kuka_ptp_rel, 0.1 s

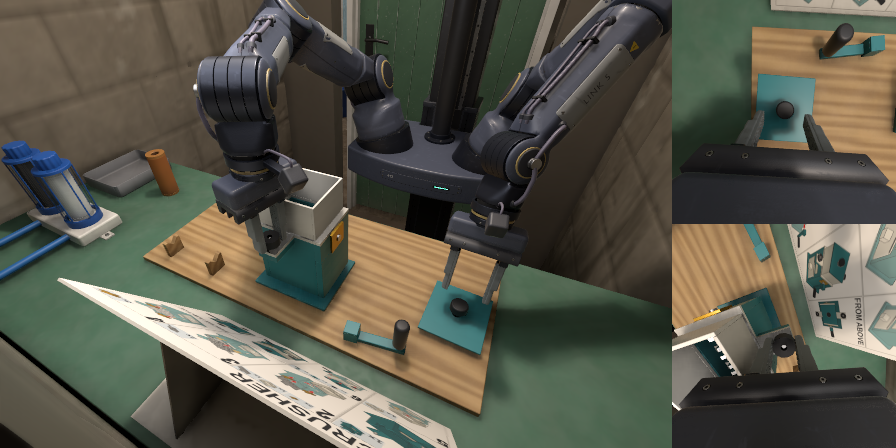R joints 0 60 32 47 -46 87 -50, 636 -123 181, 0 0 -100, 97 -24 0, 30. L joints 3 36 10 111 -63 28 53, 507 175 79, 34 -2 -94, -5 -100 0, 56. Torso joints 512. Camera 917 146 513, -68 -37 -63, -46 89 -2

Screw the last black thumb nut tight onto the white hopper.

R: PTP_REL {A1 -0.28, A2 -0.38, A3 -0.73, A4 0.30, A5 0.68, A6 -0.22, A7 11.81}
R: GRIP(0.4)
L: PTP_REL {A1 0.07, A2 -0.18, A3 0.19, A4 -0.01, A5 0.25, A6 0.20, A7 -0.24}
SET_torso({t1 -1.4})
